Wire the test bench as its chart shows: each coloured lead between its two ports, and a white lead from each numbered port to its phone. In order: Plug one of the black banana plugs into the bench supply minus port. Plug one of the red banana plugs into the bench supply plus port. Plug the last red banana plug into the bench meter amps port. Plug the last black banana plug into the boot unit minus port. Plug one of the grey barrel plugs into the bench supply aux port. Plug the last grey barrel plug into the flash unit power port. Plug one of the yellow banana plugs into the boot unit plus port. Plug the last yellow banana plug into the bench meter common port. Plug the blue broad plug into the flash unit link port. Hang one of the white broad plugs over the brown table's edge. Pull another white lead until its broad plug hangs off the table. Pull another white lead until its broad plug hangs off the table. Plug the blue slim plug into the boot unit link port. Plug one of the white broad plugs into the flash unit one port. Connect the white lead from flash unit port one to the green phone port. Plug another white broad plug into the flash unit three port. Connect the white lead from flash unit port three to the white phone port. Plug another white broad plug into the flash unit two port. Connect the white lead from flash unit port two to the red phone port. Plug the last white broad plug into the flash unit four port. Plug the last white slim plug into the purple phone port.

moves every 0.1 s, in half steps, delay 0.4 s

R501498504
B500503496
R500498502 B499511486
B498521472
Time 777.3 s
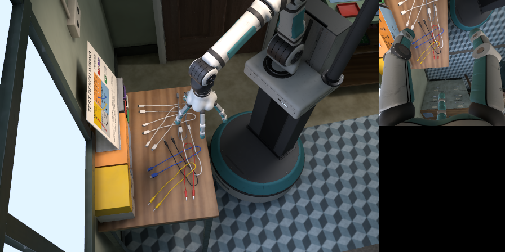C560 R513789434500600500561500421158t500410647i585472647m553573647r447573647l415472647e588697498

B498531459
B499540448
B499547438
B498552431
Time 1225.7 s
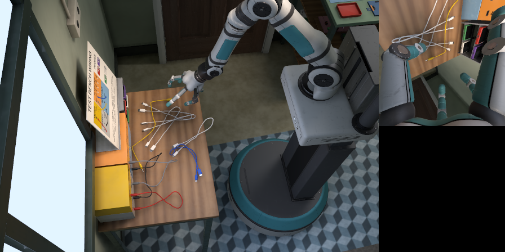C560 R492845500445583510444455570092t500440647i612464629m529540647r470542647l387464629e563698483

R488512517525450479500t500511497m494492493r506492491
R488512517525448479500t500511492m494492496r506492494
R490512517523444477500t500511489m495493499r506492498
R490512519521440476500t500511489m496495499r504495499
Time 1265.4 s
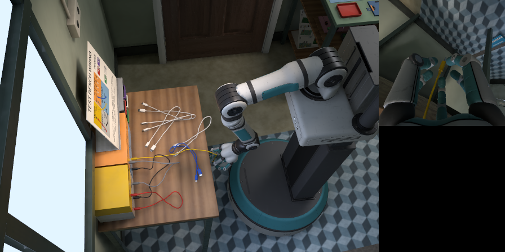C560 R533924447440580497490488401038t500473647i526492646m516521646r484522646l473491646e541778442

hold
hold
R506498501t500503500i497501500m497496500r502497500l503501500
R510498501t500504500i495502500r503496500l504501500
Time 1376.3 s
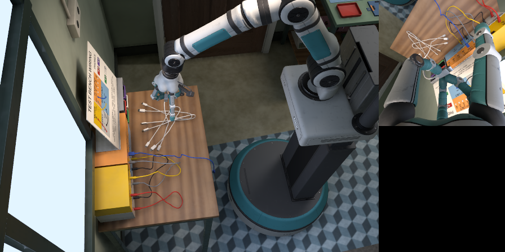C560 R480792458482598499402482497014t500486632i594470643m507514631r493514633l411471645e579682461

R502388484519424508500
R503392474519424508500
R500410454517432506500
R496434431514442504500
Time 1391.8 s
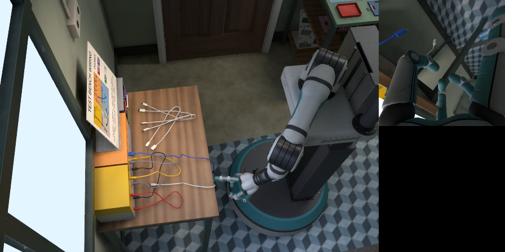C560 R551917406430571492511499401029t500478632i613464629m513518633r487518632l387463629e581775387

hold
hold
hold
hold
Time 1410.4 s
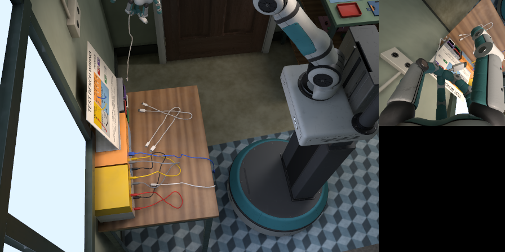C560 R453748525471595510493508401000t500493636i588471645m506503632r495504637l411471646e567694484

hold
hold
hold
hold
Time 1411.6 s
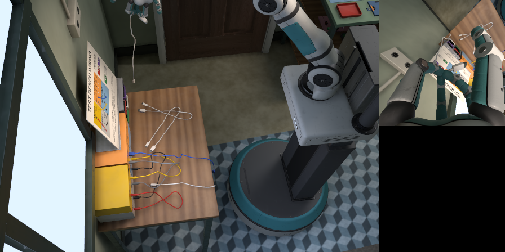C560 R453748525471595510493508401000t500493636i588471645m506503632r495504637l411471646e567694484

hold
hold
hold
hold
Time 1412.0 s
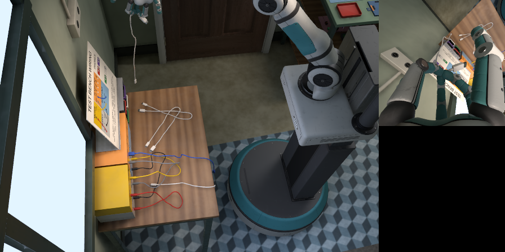C560 R453748525471595510493508401000t500493636i588471645m506503632r495504637l411471646e567694484

hold
hold
hold
hold
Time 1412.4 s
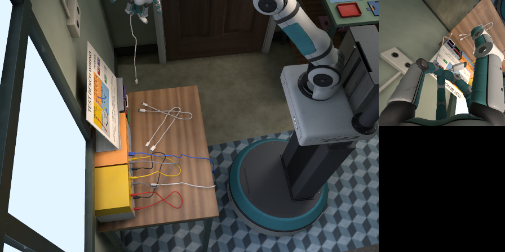C560 R453748525471595510493508401000t500493636i588471645m506503632r495504637l411471646e567694484

hold
hold
hold
hold
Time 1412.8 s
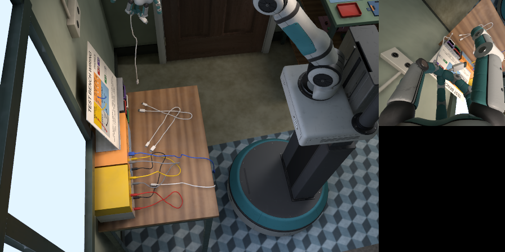C560 R453748525471595510493508401000t500493636i588471645m506503632r495504637l411471646e567694484

hold
hold
hold
hold
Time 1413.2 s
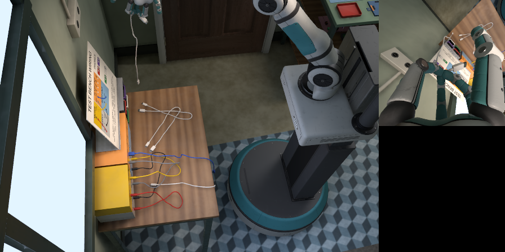C560 R453748525471595510493508401000t500493636i588471645m506503632r495504637l411471646e567694484

hold
hold
hold
hold
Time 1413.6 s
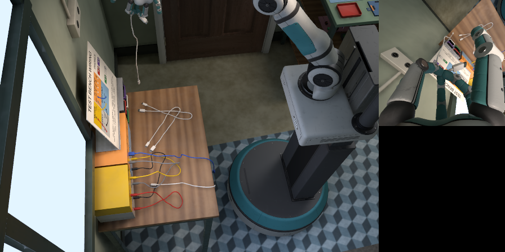C560 R453748525471595510493508401000t500493636i588471645m506503632r495504637l411471646e567694484

hold
hold
hold
hold
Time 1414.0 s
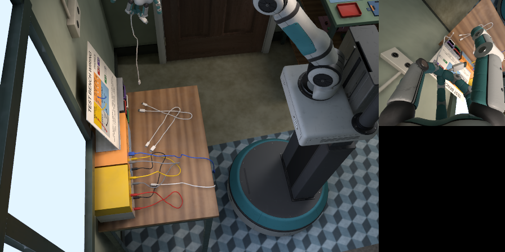C560 R453748525471595510493508401000t500493636i588471645m506503632r495504637l411471646e567694484

hold
hold
hold
hold
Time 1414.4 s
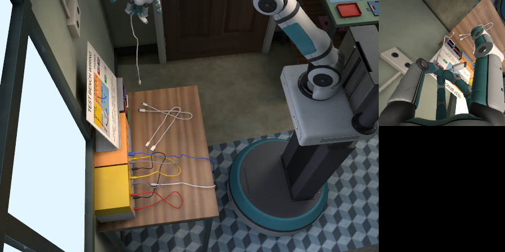C560 R453748525471595510493508401000t500493636i588471645m506503632r495504637l411471646e567694484

R494498499498502500500
R482498500496506500500
R470508500496510501500
R468522502496510501500
R480538501496506498500
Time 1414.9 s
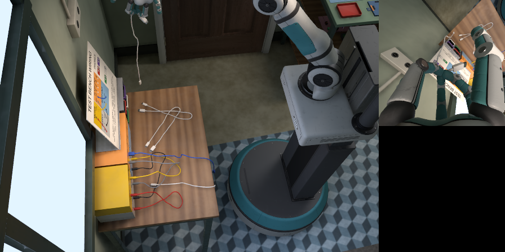C560 R453748525471595510493508401000t500493636i588471645m506503632r495504637l411471646e567694484

R494548501497504496500
R502550500499502496500
R504548500
R502542498500500498500
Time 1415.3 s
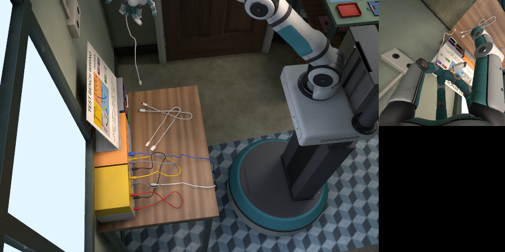C560 R446752525472596509487505401000t500493636i588471645m506503632r495505637l411471646e559703486

R502536498
R502534500
R504532500
R504530500
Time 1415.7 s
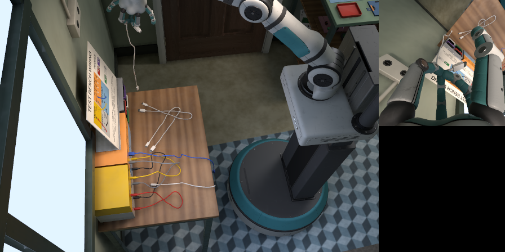C560 R446762525475596508486504401000t500493636i588471645m506503632r495504637l411471646e558705486

R504522499
R504512499
hold
hold
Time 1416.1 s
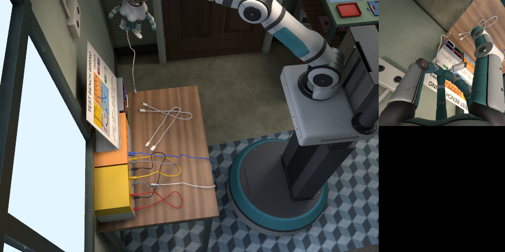C560 R446771525475597508486504401000t500493636i588471645m506503632r495504637l411471646e558705486

hold
hold
hold
hold
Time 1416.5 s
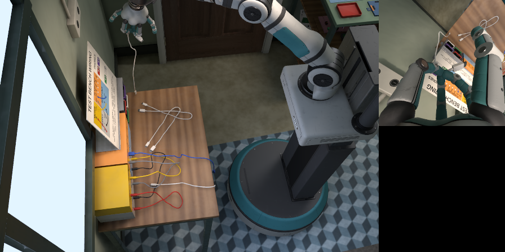C560 R446774525475597508486504401000t500493636i588471645m506503632r495504637l411471646e558705486

R505486491
R510478483498500500500
R515484478498500498500
R519498480497500496500
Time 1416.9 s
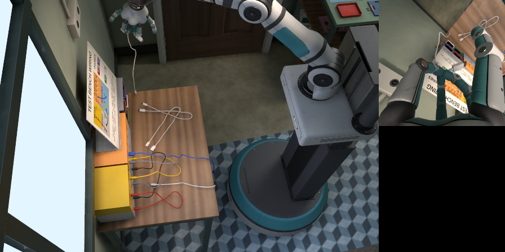C560 R446774525475597508486504401000t500493636i588471645m506503632r495504637l411471646e558705486

R516514486497500494500
R513520494499500494500
R508516499499500496500
hold
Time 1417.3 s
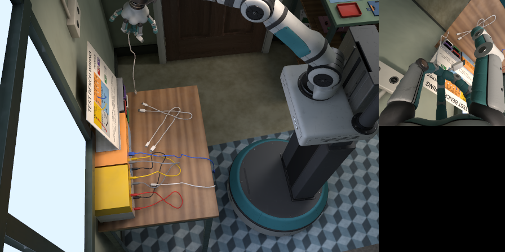C560 R448771522476597507486504401000t500493636i588471645m506503632r495504637l411471646e559703485

hold
hold
hold
R502498498
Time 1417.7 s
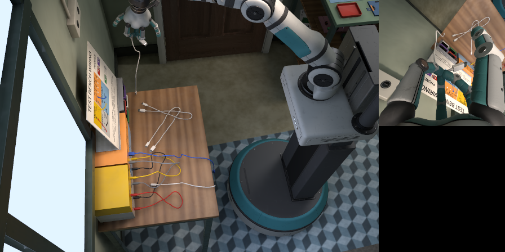C560 R450775520480598506486503401000t500493636i588471645m506503632r495504637l411471646e559703485

R502500498
R504512500500498498500
R508530503500494496500
R511560505501490494500
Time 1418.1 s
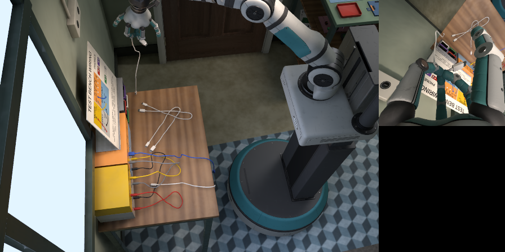C560 R450775520480598505486502401000t500493636i588471645m506503632r495504637l411471646e559703485

R515586506501486494500
R519604506501484492500
R523614507501482492500
R532618506501482492500
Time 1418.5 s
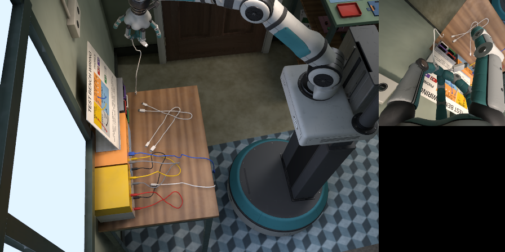C560 R450778521481598505488503401000t500493636i588471645m506503632r495504637l411471646e558704485

R540614505499484492500t500510491i501500500r508492492
R550608500499488492500t500512490m493497495r509491491
R561604496499492492500t500509491m494498496r508493493
R572596491499494492500t500511490m493497495r508491492
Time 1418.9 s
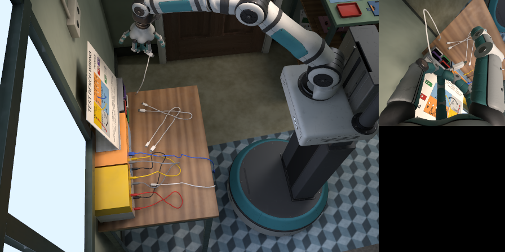C560 R455804522487599504502504400000t500493636i588471645m506503632r495504637l411471646e554711488

R580590490497496492500t500509491i499500500m494498496r508493493
R586584489497500494500t500511490m493497495r508491491
R590582487499500494500t500510491m494498496r508492492
R593580485
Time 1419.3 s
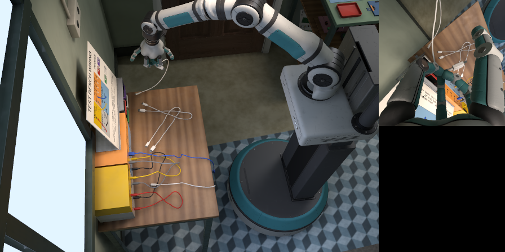C560 R466828522494600502510502401000t500493636i589471645m506503632r495504637l411471646e553714490

R593580485498500498500r508493493
R595578486498500498500
R596576486
R596574486502498500500
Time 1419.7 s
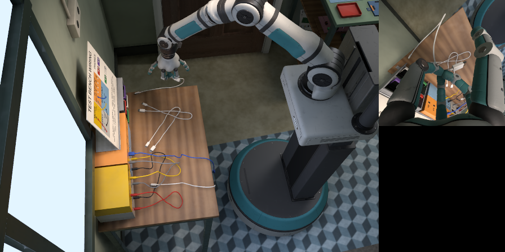C560 R483845520498600500511501401000t500493636i588471645m506503632r495504637l411471646e554713491

R596574488505498505500
R596574492508494513500
R589568495511490522500r508492492
R564546502511490524500t500511490i501500500m493496495r509491491
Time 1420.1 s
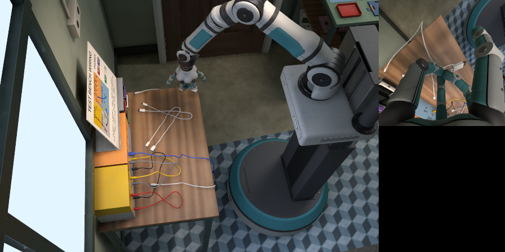C560 R503862517500600500512500401000t500493636i588471645m506503632r495504637l411471646e555715494

R538526501508494519500t500513488m492495494r510490490l499500499
R524518501504496519500t500512489m493496495r509491491l500500499
R522518503502496516500t500509491i499500501m494498496r508493493
R519518506496500520500
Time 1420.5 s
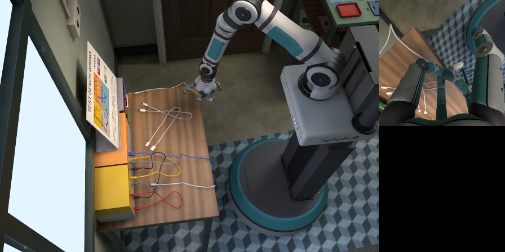C560 R525880516489599506517508402000t500493636i588471645m506503632r495504637l412471646e555720501

R515518506487504523500i499500500
R516526504478506530500t500510491r508492492
R514538502473506539500
R512548499478504546500t500511490m493497495r509491491
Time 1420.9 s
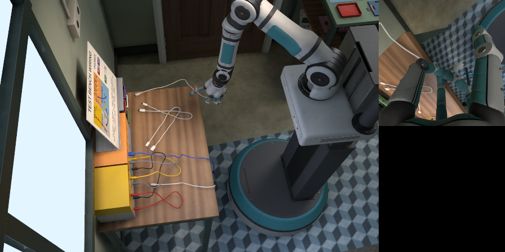C560 R529884516477597508519513403000t500493636i589471645m506503632r495504637l412471645e555722504

R506554501488502551500t500512489i501500500m492496494r509490490
R504544500495502544500t500514487m492495493r510489489
R504528500501502528500t500514487m491494492r511488488
R502514500502502514500t500512488m492495493r510489489l500500501
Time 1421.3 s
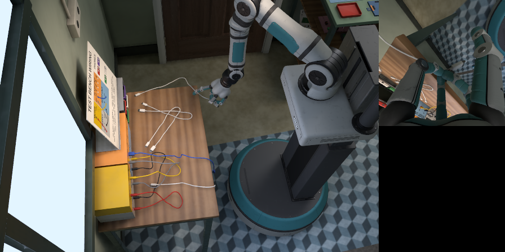C560 R531891517452588494513500401000t500493635i588471645m506503632r495504637l412471645e563737522

R502504498501502506500t500513487m491494492r510489488
Rt500515486m490493491r511487487
hold
Rt500513487m491494492r510488488l499500500
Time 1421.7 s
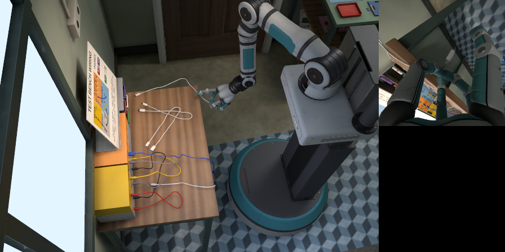C560 R531899517431572491512500401000t500495634i589471645m507503632r496504636l412471645e568754530

Rt500513488i501500499l498499499
Rt500512489i502499499m492494493r509489489l497499498
Rt500503492i509497495m497501496r503498493l491497495
Rt500490497i516495490m504510500r496509496l482494489
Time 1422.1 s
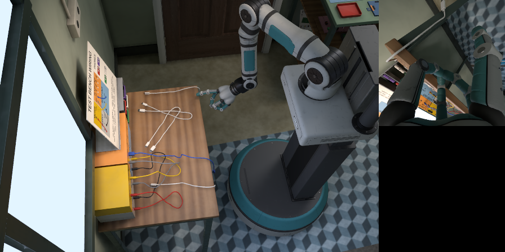C560 R531899517430571492511500401000t500495634i589471645m507503632r496504637l411471646e568754531

Rt500486499i517495489m506514501r494511495l482494488
Rt500485501i513496491m507514503r492513499l485495488
Rt500490501i509497493m504509502
Ri506498495l496499496
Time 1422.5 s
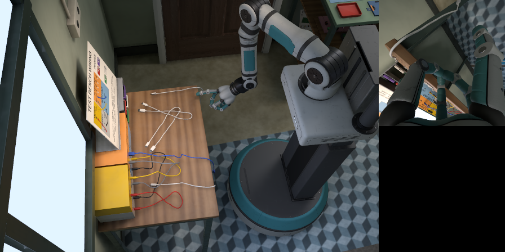C560 R531899517430571492511500401000t500494633i594469643m507503630r495505635l406469643e568754531

Rl496499496
hold
hold
Rt500501500r500499499
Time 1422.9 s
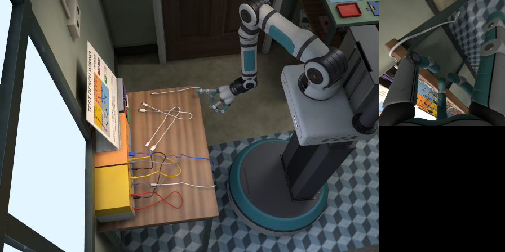C560 R531899517430571492511500401027t500478632i610464632m513517632r488517633l390464632e568754531

hold
hold
hold
hold
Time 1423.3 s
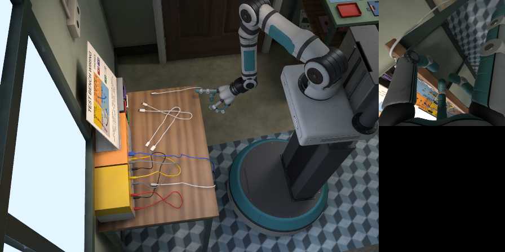C560 R531899517430571492511500401029t500477632i613463629m513518633r487519633l390464632e568754531

hold
hold
hold
hold
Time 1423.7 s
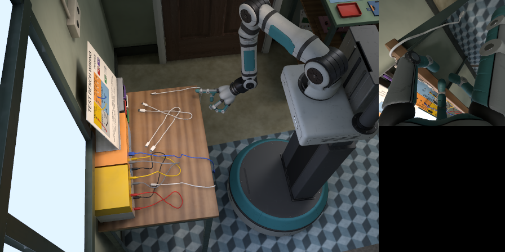C560 R531899517430571492511500401028t500478632i613463629m513518633r487518632l390464632e568754531

hold
hold
hold
hold
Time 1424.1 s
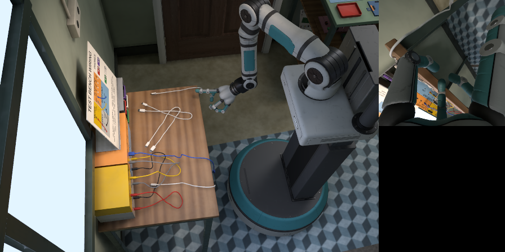C560 R531899517430571492511500401028t500478632i613463629m513518633r487518632l390464632e568754531

hold
hold
hold
hold
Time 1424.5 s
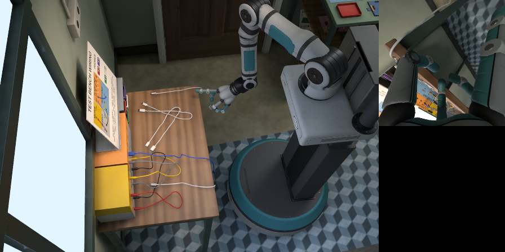C560 R531899517430571492511500401028t500478632i613463629m513518633r487518632l390464632e568754531

hold
hold
hold
hold
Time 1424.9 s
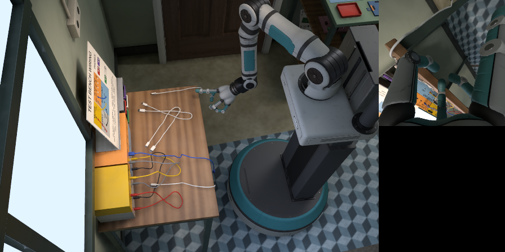C560 R531899517430571492511500401028t500478632i613463629m513518633r487518632l390464632e568754531

hold
hold
hold
hold
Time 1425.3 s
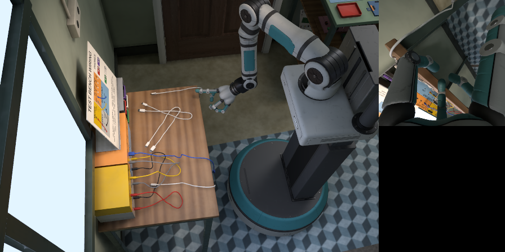C560 R531899517430571492511500401028t500478632i613463629m513518633r487518632l390464632e568754531

hold
hold
hold
hold
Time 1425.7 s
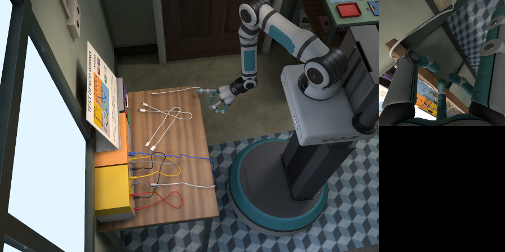C560 R531899517430571492511500401028t500478632i613463629m513518633r487518632l390464632e568754531

hold
hold
hold
hold
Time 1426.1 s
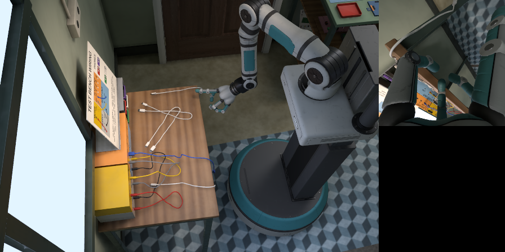C560 R531899517430571492511500401028t500478632i613463629m513518633r487518632l390464632e568754531

hold
R504488500495506495500
R506472501490514487500
R508446499483528476500
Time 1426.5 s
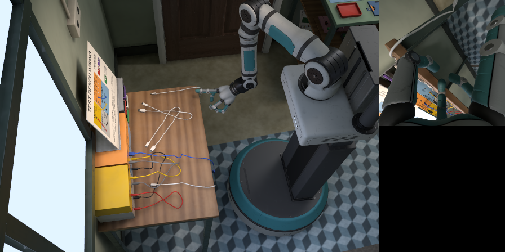C560 R531899517430571492511500401028t500478632i613463629m513518633r487518632l390464632e568754531

R510424497476542467500
R509408493473554460500
R503404488475560459500t500498500m501501500r500501500
R485418476486556464500t500497500m502502500r499502500
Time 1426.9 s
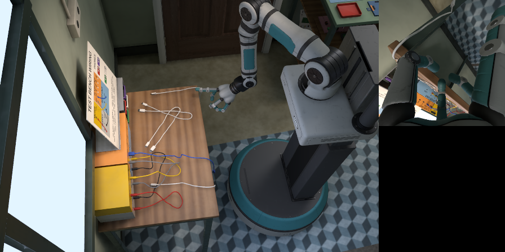C560 R532896517434575493503494400028t500478632i613463629m513518633r487518632l390464632e566744528

R466440464498546469500
R444458447499540476500
R422470432494540481500
R411478422488544486500
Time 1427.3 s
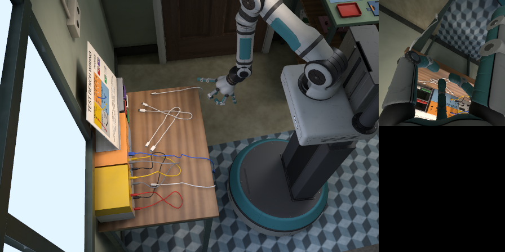C560 R534879517454589499466482408029t500478632i613463629m513518633r487518632l390464632e564722516

R407480420481550490500
R420482432481548492500
R438486446487538492500
R449488455491532495500
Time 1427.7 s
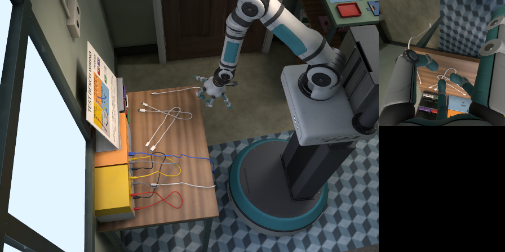C560 R523870506473596509435489425033t500476632i613463629m515520633r486520632l390464632e557709493

R451488460493532495500
R447488457495534495500
R440486450497540494500
R436486444499544494500
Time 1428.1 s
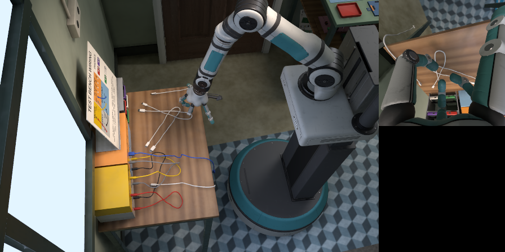C560 R506866491483598505413487453034t500475632i613463629m515520633r486520632l390464632e553709480

R425484436497552494500
R414482427493562493500
R412480427491564493500
R420482434491560493500
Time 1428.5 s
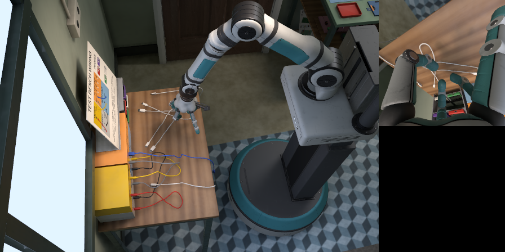C560 R494864481488599505403490479034t500475632i613463629m515520633r486520632l390464632e550712472

R442486450491546495500
R464490469492530499500
R483494488496514500500
R496498498
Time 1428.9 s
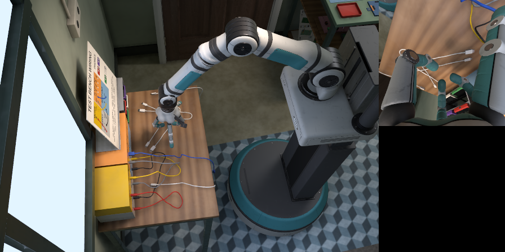C560 R476860465497600505403496522034t500475632i613463629m515520633r486520632l390464632e545720462

hold
R502498502500500502500
hold
hold
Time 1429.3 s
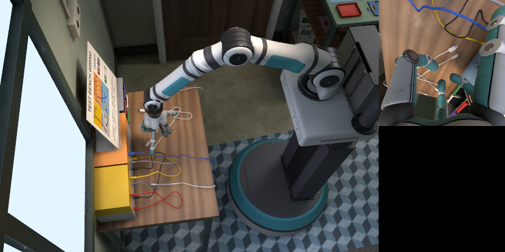C560 R467858457501600501411500546034t500475632i613463629m515520633r486520632l390464632e542727459

hold
hold
hold
R502498502
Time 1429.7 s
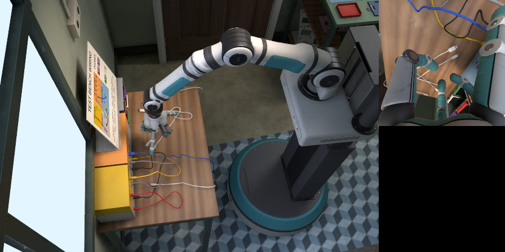C560 R467859457500600500411500546034t500475632i613463629m515520633r486520632l390464632e542726459

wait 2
R501502508500512500500t500501500m499499500r500499500l497499497
R502506514500528500500t500505500m497496500r502497500
R501514524498550500500r503496500
R501522528498564502500t500504500m497496500
R501542526500554500500t500503498i499500501m498497498r502497498l498499498
R502558518500536500500t500500501i500500499m499499500r501499500l497499497
